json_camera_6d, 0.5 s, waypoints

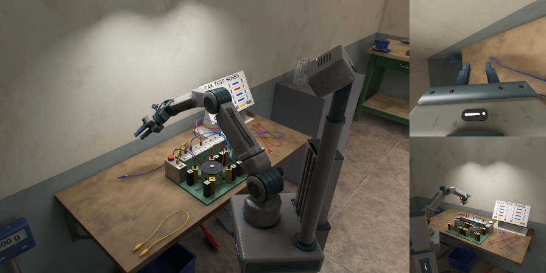R -331 -4 1673, -75 62 22, 49 31 82, 36. Base. Camera 1094, 1 -86 -52
{"arm": {"position": [-0.331, -0.004, 1.673], "rotation": [-0.439, -0.721, 0.536, 0.489, 0.308, 0.816], "gripper": 0.036}, "base": [0.000, 0.000, 0.000]}

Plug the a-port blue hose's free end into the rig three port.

{"arm": {"position": [-0.355, 0.025, 1.748], "rotation": [-0.567, -0.823, -0.033, 0.155, -0.145, 0.977], "gripper": 0.036}, "base": [0.000, 0.000, 0.001]}
